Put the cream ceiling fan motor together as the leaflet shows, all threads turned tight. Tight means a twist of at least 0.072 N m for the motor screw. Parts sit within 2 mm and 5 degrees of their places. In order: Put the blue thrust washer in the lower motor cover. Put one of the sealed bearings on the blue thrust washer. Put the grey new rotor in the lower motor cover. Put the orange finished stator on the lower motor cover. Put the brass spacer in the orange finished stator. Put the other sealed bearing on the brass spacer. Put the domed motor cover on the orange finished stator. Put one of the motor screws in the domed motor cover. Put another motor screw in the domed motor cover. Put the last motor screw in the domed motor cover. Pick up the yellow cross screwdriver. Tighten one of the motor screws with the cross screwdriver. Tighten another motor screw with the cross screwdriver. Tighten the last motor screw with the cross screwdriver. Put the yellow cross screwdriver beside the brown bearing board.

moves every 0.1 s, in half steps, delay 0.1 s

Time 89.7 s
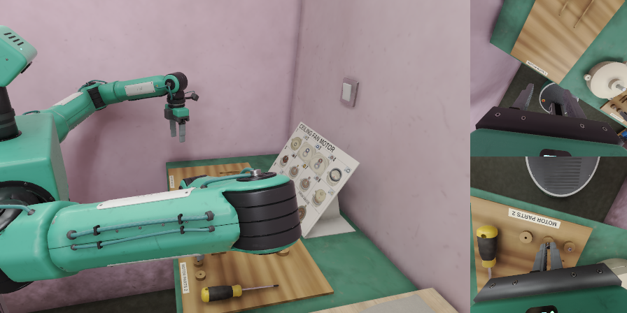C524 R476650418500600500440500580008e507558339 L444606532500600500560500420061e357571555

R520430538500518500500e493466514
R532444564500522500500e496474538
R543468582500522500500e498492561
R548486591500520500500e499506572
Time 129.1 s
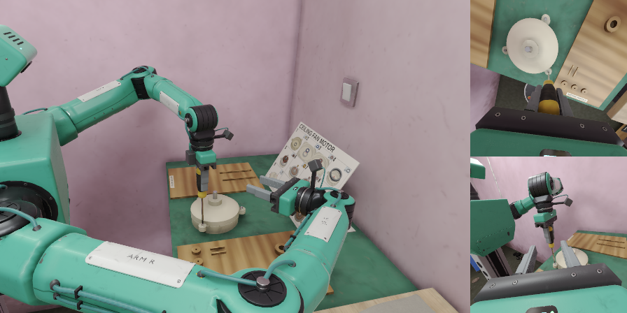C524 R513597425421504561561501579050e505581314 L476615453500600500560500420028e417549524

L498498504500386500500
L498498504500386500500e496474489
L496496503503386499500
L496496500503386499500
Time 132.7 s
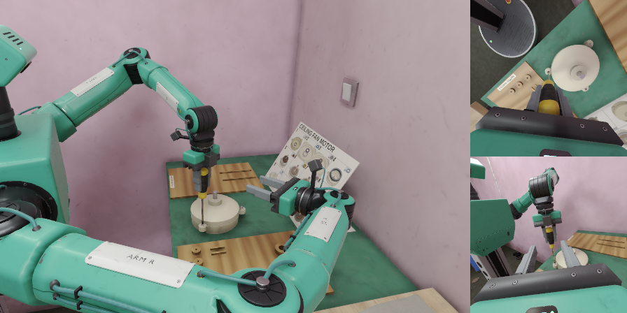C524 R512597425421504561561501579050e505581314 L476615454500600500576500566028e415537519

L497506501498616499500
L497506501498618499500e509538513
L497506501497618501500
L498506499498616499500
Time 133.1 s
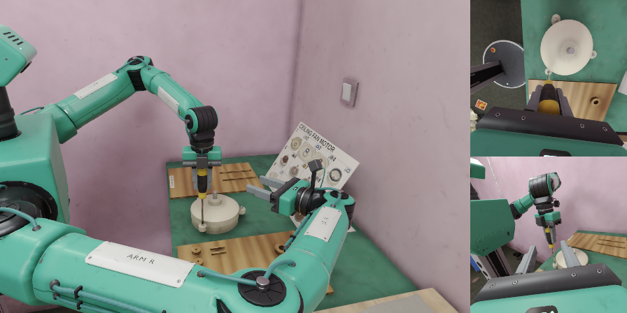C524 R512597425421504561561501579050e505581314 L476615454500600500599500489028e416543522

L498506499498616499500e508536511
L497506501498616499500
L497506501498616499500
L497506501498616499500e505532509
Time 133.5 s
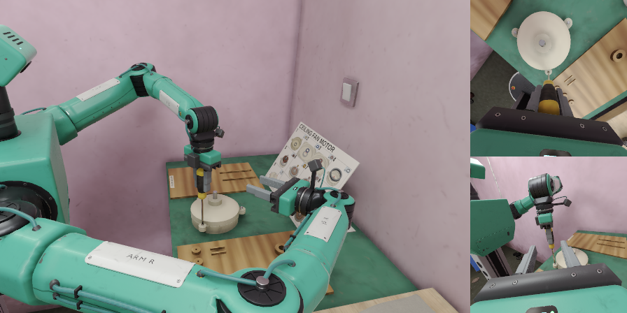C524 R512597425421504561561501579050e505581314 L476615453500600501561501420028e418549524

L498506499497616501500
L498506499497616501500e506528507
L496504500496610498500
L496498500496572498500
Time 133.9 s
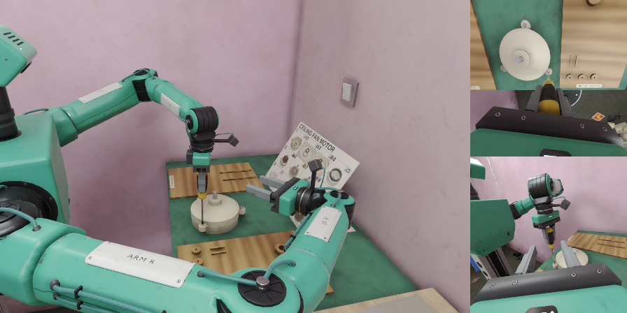C524 R513597425421504561561501579050e505581314 L476616453499600501485501401028e418553525

L497492501498522499500
L498492499498460499500
L498494499498414499500e495480497
L497496501500392500500
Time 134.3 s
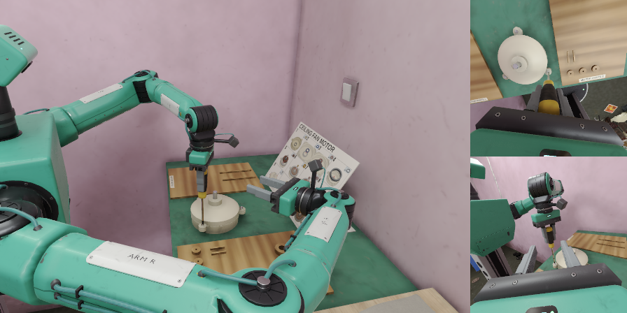C524 R513597425421504561561501579050e505581314 L476615453499600500503500400028e418552525

L499498502503388499500
L499498502503386499500
L496498503501386498500e496480494
L496498503500386500500
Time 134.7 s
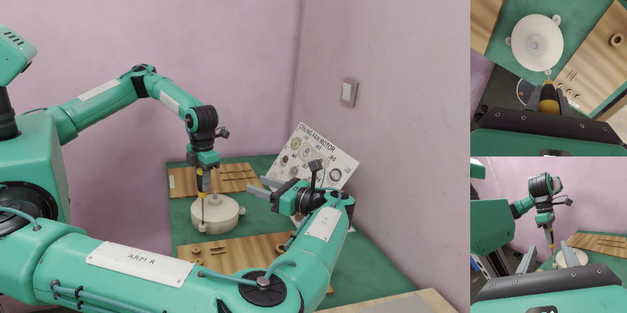C524 R513597425421504561561501579050e505581314 L476615453500600500575500434028e417547523

L496498503500386500500e495472491
L496498503502386501500
L497498501503386499500
L497498501503386499500e495472487
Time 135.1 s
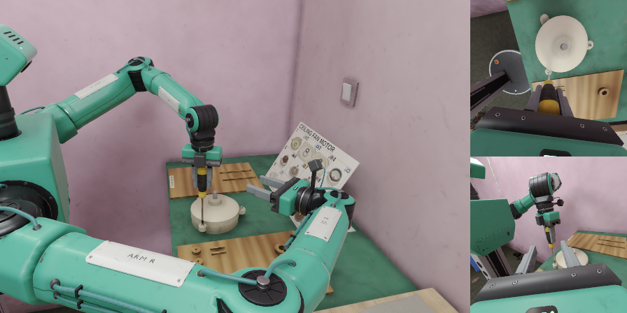C524 R512597425421504561561501579050e505581314 L476615454499600500600501509028e416541521

L496498503501386498500
L495496502501388498500
L495496502500388500500e495466482
L496498500500386500500
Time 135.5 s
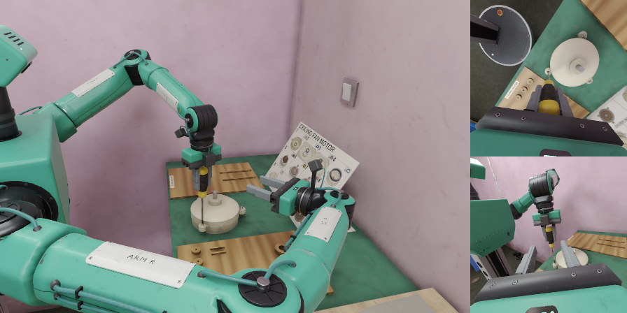C524 R513597425421504561561501579050e505581314 L476615454500600500562500579028e414534518

L497498501503386499500
L497498501503386499500
L497498501502386501500e496464471
L496498500500386500500
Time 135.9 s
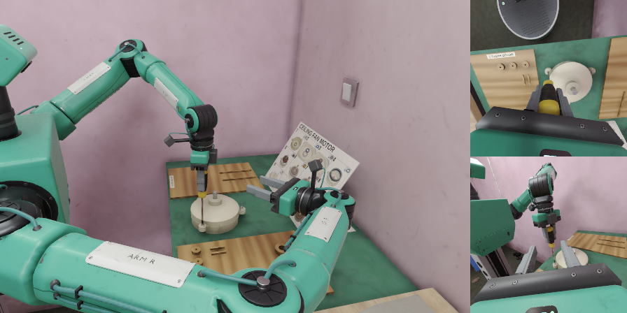C524 R513597425421504561561501579050e505581314 L476615454500600500485500599028e413527513

L496496500501386498500
L496496500503386499500
L497498501502386501500e498460457
L497498501502386501500
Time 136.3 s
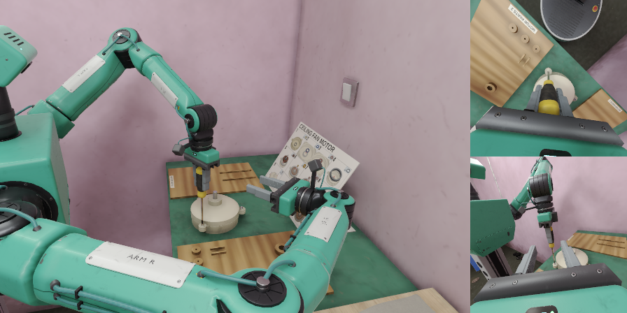C524 R512597425421504561561501579050e505582314 L476615453500600500417500556028e411518506

L497498501501394498500
L497504501501432498500
L497508501500474500500
L497506501
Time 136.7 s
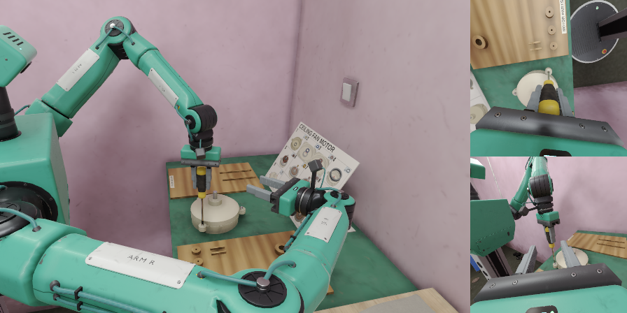C524 R512597425421504561561501579050e505582314 L476615453500600500400500509028e410513499

L497504501
hold
hold
L497504501500546500500
L496504503500592500500
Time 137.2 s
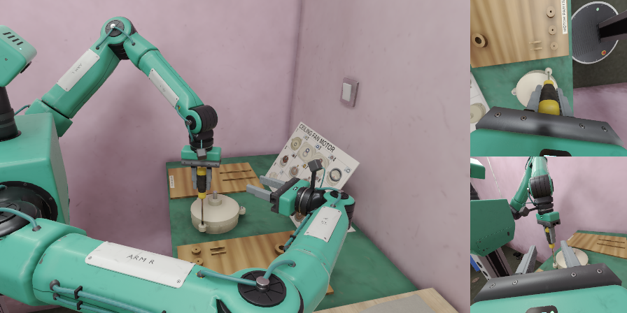C524 R512597425421504561561501579050e505582314 L476615453500600500401500511028e411514500

L496504503497614501500
L496504503497616501500e511548547
L496504503497616501500
L496504500498616499500
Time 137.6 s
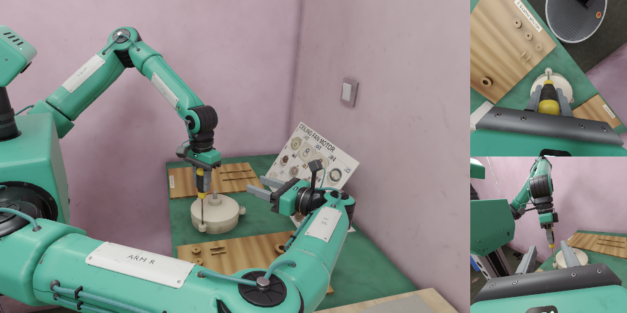C524 R513597425421504561561501579050e505581314 L476615454500600500437500578028e412522510

L497504501498618499500e511548534
L497504501497618501500
L497504501497616501500
L497504501497616501500e510546525
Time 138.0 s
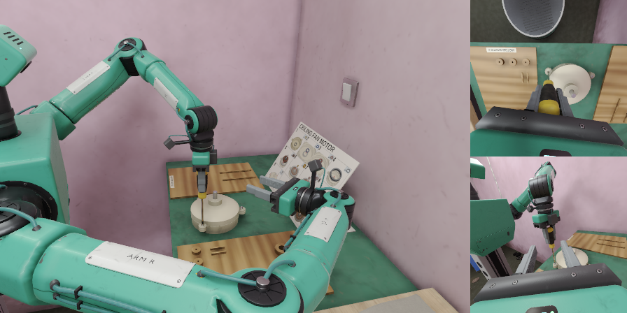C524 R512597425421504561561501579050e505581314 L476616454500600500514500599028e414531516

L497504501497616501500
L497504501497616501500
L497504501498616499500e511544519
L497504501497616501500
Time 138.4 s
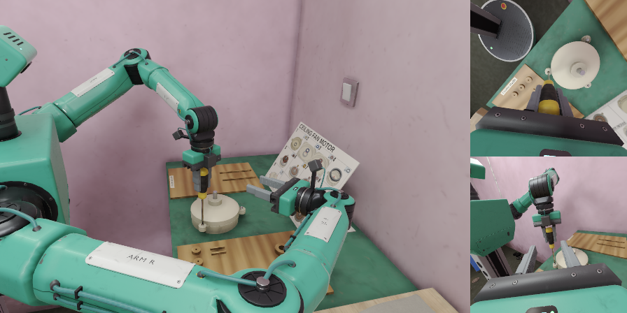C524 R512597425421504561561501579050e505581314 L476616454500600500582500557028e415538520

L497504501498616499500e509536513
L498504499498616499500
L498504499498616499500
L498504499497616501500e509536509
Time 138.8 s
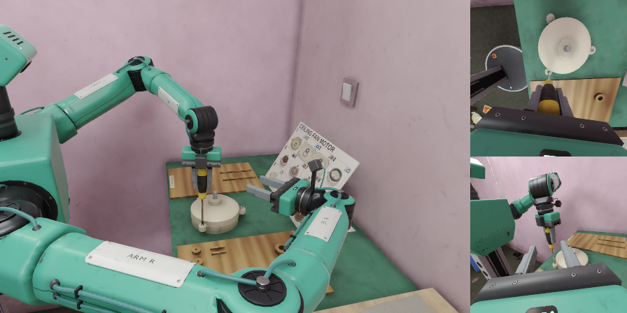C524 R512597425421504561561501579050e505581314 L476616453500600500598500480028e417545522

L497504501497618501500
L496504498496618498500e505530509
L496504500496616498500
L496504498496616498500
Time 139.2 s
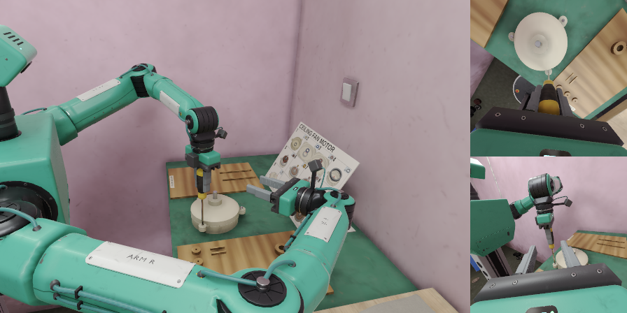C524 R512597425421504561561501579050e505582314 L476616453499600501552501415028e418550524

L496504498496616500500e505532509
L498504499497610501500
L498498499497570501500
L498492499496522498500
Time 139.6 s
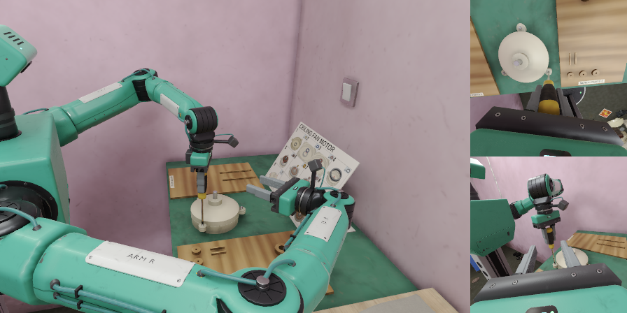C524 R512597425421504561561501579050e505581314 L476616453499600501478501402028e419554524

L496490500498462499500
L496492500499416497500e495482497
L497496501501392498500e495478496
L499496502501386498500
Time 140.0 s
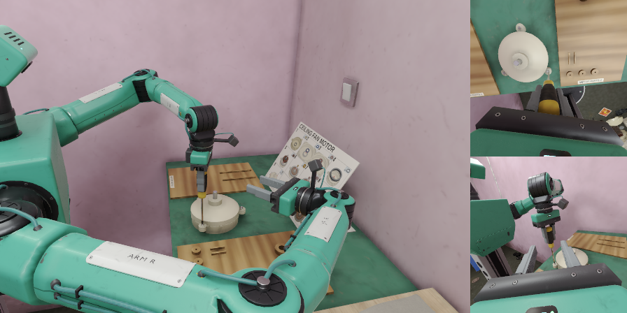C524 R513597425421504561561501579050e505581314 L476615453500600500513500401028e418551524

L499498502500386500500e497476492
L498498504500386500500
L496498503502386501500
L497498501503386499500
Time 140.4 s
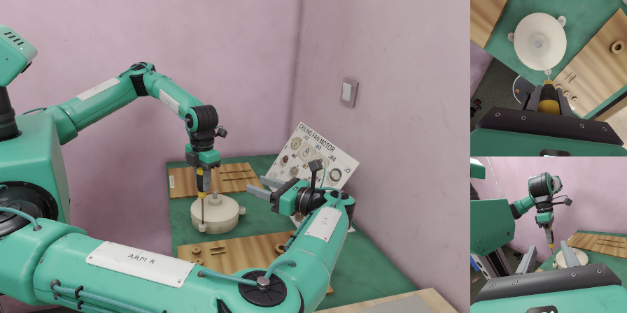C524 R513597425421504561561501579050e505581314 L476615453500600500581500442028e416545523

L497498501501386498500e496472489
L497498501501386498500
L496498503500386500500
L496498503502386501500e496472485
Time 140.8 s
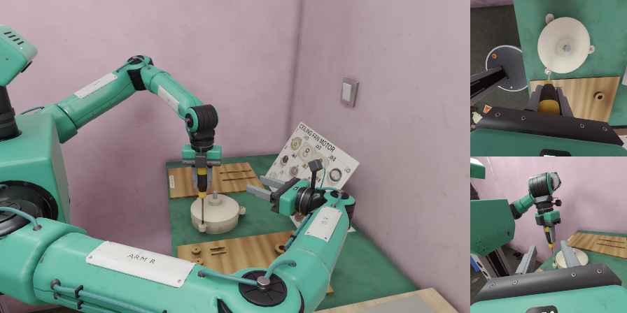C524 R512597425421504561561501579050e505581314 L476615453500600500598500519028e415540521

L496498503500386500500
L495496502503386499500
L495496502503386499500e494464480
L496498500503386499500
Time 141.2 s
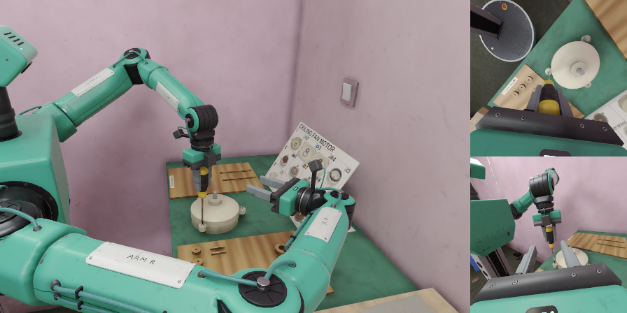C524 R513597425421504561561501579050e505582314 L476615454500600500553500585028e414532517

L497498501501388498500
L497498501500386500500e495464473
L496498503500386500500
L496496500503386499500
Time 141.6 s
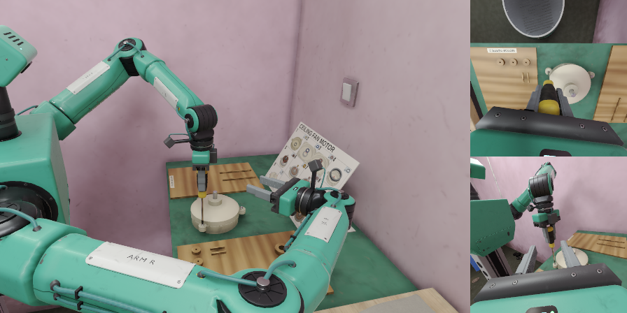C524 R513597425421504561561501579050e505582314 L476615454500600500474500597028e412524511

L496496500503386499500
L497498501502386501500e498460457
L497498501500386500500
L498498499501394498500
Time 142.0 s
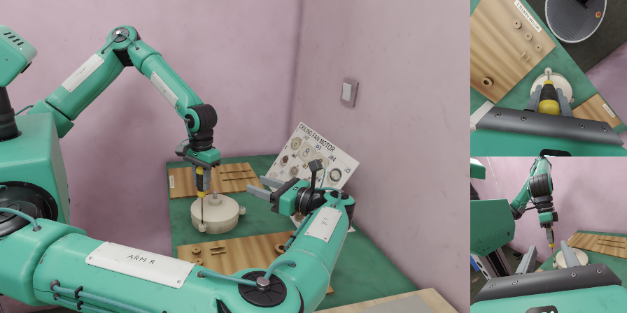C524 R512597425421504561561501579050e505581314 L476615454500600500412500548028e411515503

L497504501501432498500
L497508501500474500500
L497506501500496500500
L497504501
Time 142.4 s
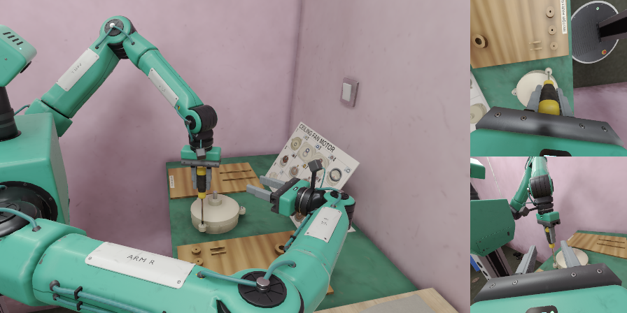C524 R512597425421504561561501579050e505581314 L476615453500600500400500509028e411512499

hold
hold
L497504501500546500500
L496504503500592500500
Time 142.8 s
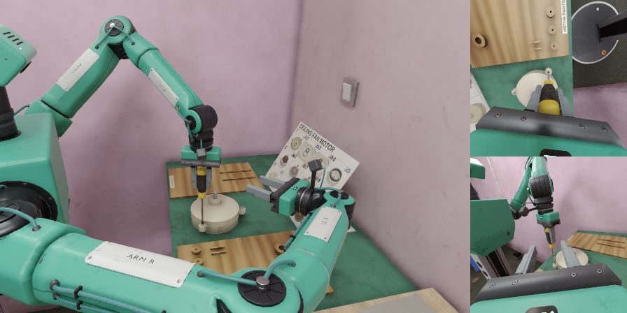C524 R512597425421504561561501579050e505582314 L476615453500600500401500511028e411513500

L496504503497614501500
L496504503497614501500e511550547
L496504503497616501500
L497504501498616499500
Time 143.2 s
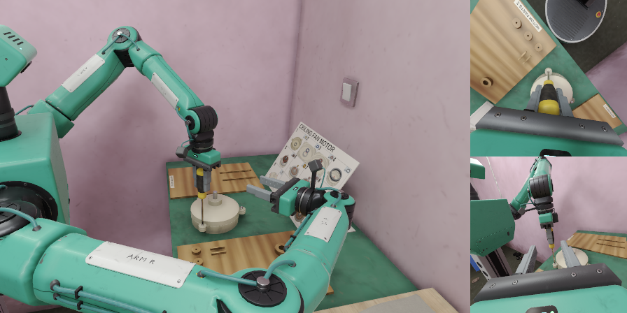C524 R512597425421504561561501579050e505582314 L476616453500600500438500578028e412522509

L497504501497616501500e511546534
L497504501497616501500
L497504501497616501500
L497504501498616499500
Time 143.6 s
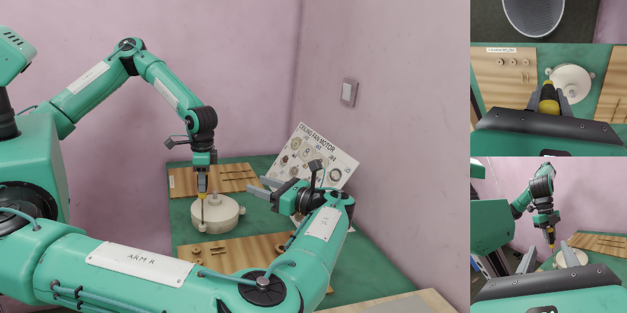C524 R513597425421504561561501579050e505581314 L476616454500600500514500599028e414531516

L497504501497616501500e509542522
L497502501497616501500
L497502501498616499500
L498502499498616499500e510540516
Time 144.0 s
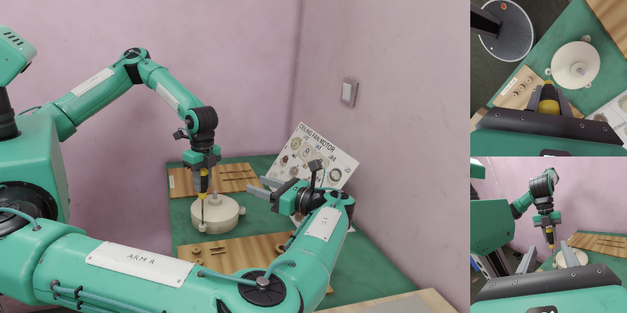C524 R512597425421504561561501579050e505582314 L476616454500600500582500557028e415538520

L498502499498616499500
L498502499498616499500
L498502499498616499500e507536512
L498502499497616501500
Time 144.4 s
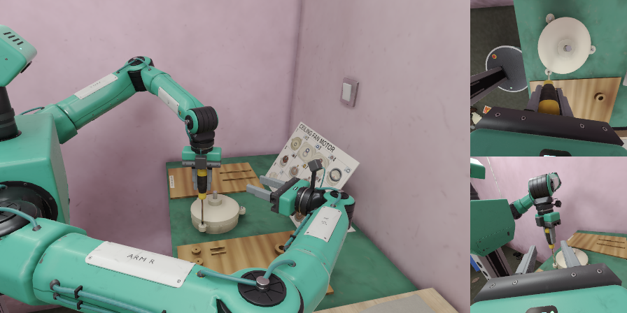C524 R512597425421504561561501579050e505581314 L476616453500600501598500479028e417545522

L498502499497616501500e506532510
L498502499496616500500
L496502500496616498500e504530511
L496502498496614498500
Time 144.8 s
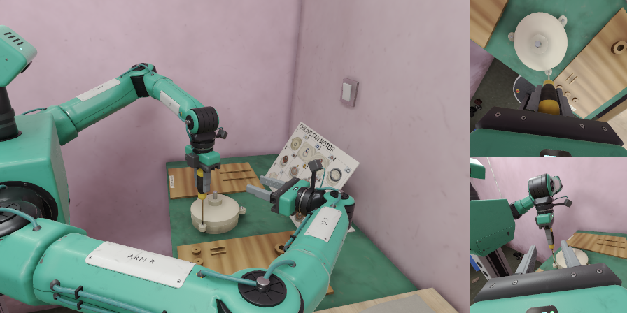C524 R512597425421504561561501579050e505581314 L476616453499600501552501414028e418550524

L496502498496616498500
L496502498496608500500e504528506
L498496499496570500500
L498490499498522499500
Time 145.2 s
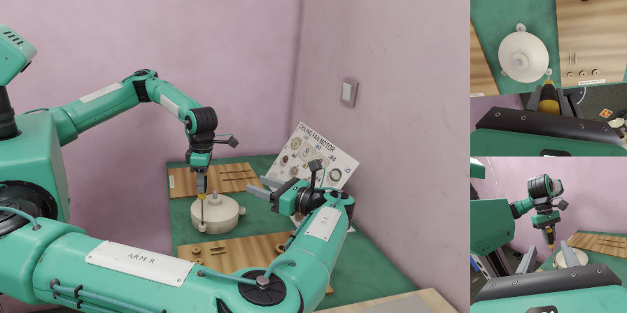C524 R513597425421504561561501579050e505582314 L476616453499600501478501402028e418554525

L498488499498462499500
L496492498498414499500
L497496501500390500500e495478496
L498498504503386499500
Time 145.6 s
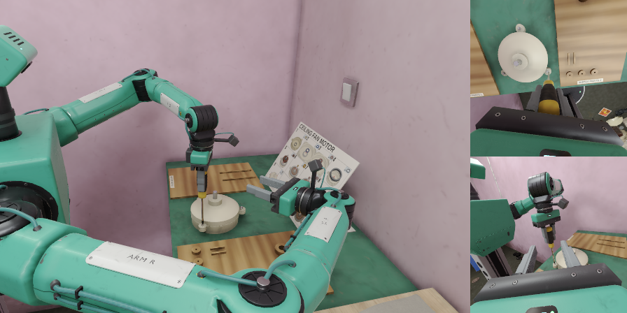C524 R512597425421504561561501579050e505581314 L476615453499600500513500401028e418551524

L498498504503386499500
L497498501501386498500e496478494
L496498503500388500500
L496496503500386500500e496472489
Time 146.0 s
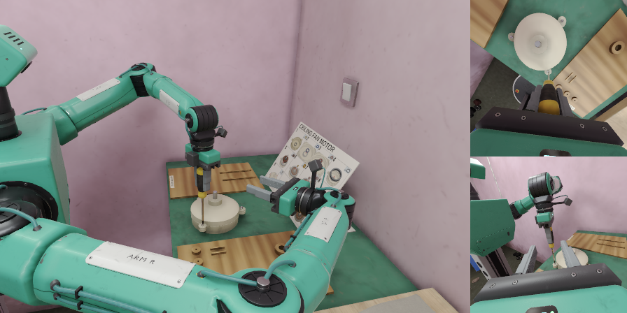C524 R513597425421504561561501579050e505581314 L476615453500600500581500442028e417545523

L498498504502386501500
L497498501503386499500
L497498501501386498500e495472487
L495498502501386498500
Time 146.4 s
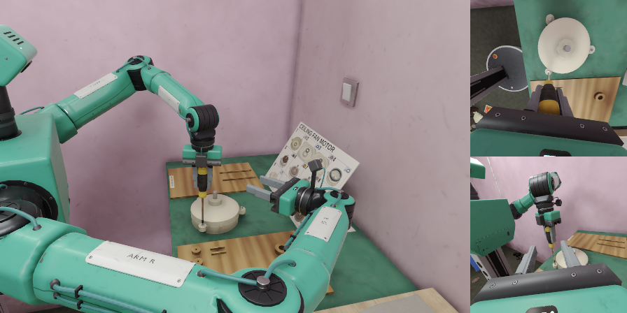C524 R513597425421504561561501579050e505581314 L476615453500600500598500519028e415539520

L496498503500386500500
L496498503502386501500e496468480
L496496503503386499500
L496496500503386499500
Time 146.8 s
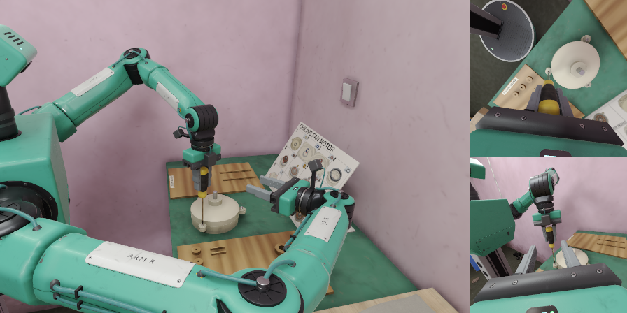C524 R513597425421504561561501579050e505582314 L476615454500600500553500585028e414532517

L496498500501386498500e496464476
L496498503500386500500
L495498502500386500500
L496498500502386501500e496460463
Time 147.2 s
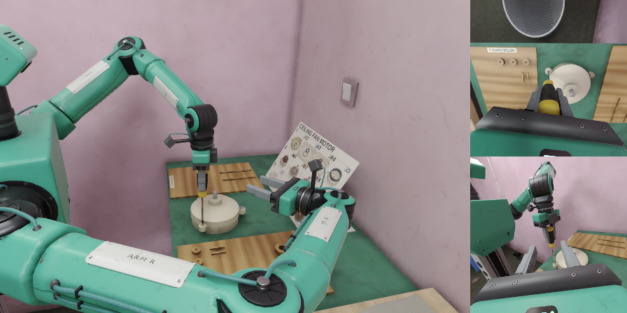C524 R512597425421504561561501579050e505581314 L476615454500600499474501597028e412524512

L496498498503386499500
L498496499503386499500
L497496501500388500500
L497498501500394500500
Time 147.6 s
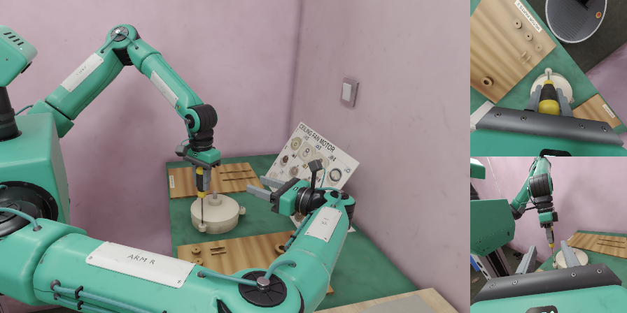C524 R513597425421504561561501579050e505581314 L476615453500600500412500547028e410515503

L497504501502432501500
L497508501502474501500
L497506501
hold
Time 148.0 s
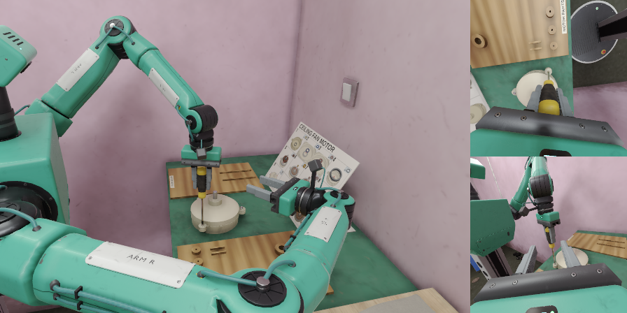C524 R513597425421504561561501579050e505581314 L476616453500600500400500509028e411512499

L495500502
L496500500501500498500
hold
L497500501
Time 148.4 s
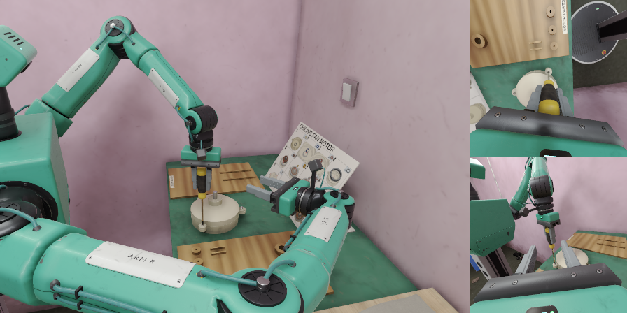C524 R512597425421504561561501579050e505581314 L476616453500600500400500509028e411512498

L496500503500508500500
L496502503500546500500
L497504501499588502500
L497506501499610502500e514546544
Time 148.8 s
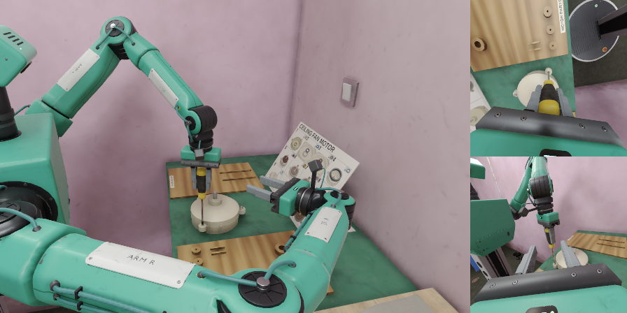C524 R512597425421504561561501579050e505582314 L476616453500600501404500529028e411515502

L496508503497614501500
L496508503497614501500
L496508503497614501500e513552539
L499508502497616501500e512548535
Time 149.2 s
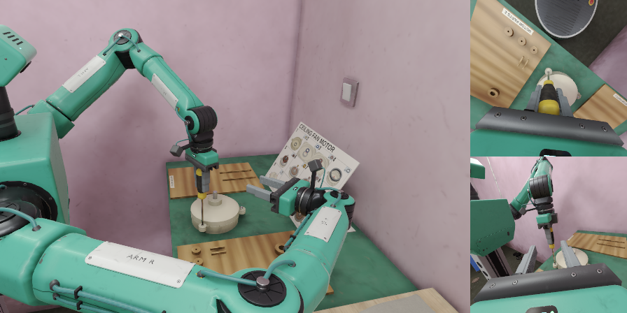C524 R512597425421504561561501579050e505582314 L476616453500600501455500589028e413524511

L497508501497616501500e512548530
L497508501497616501500e513548528
L497508501497614501500e512548526
L497508501497616501500e511546523
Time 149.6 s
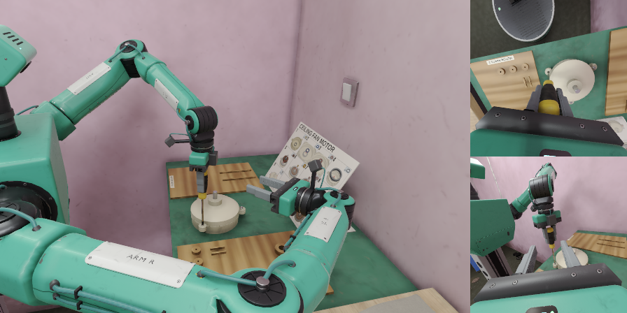C524 R512597425421504561561501579050e505581314 L476616454500600500534500594028e414532516

L497508501498616499500
L498508499498616499500
L498508499498616499500
L498508499497614501500e509536513
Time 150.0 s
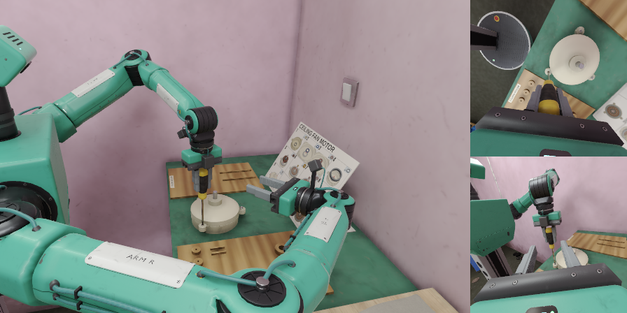C524 R512597425421504561561501579050e505582314 L476616453500600500592500539028e416540520

L498508499497614501500
L498508499498616499500
L498508499498616499500e507536512
L497508501496616498500e506534511
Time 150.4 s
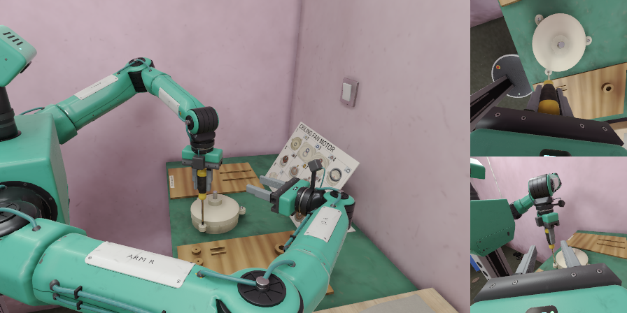C524 R512597425421504561561501579050e505582314 L476616453499600501591501460028e417546522

L498508499496616498500e506534511
L496508498496616498500e506534510
L496508498498614499500e508534506
L496508498496614498500e505534509
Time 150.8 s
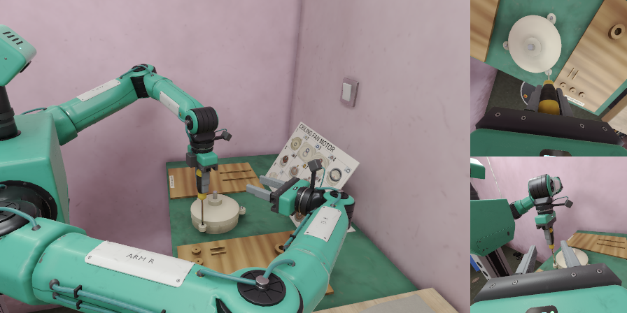C524 R512597425421504561561501579050e505581314 L476616453499600501533501406028e418550524

L498506499496608500500e503528508
L498500499496570500500
L498494499498522499500
L496494498499462497500
